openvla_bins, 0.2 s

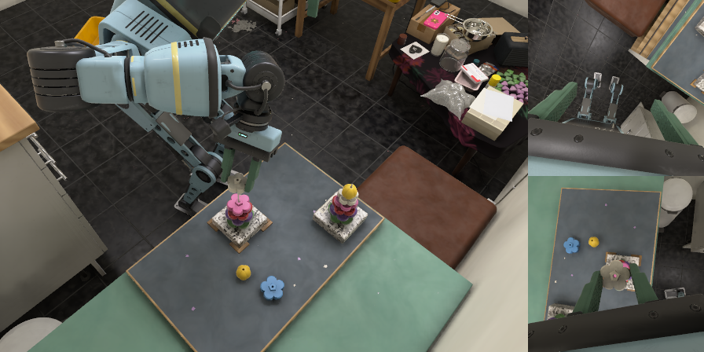R -51 8 769, -22 84 51, -90 -37 23, 41. L 127 -390 861, -2 56 83, -42 74 -52, 110. Base. Camera 835, 2 -56 -83

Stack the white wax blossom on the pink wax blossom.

128 128 129 128 128 128 71 128 128 128 128 128 128 255 128 128 128
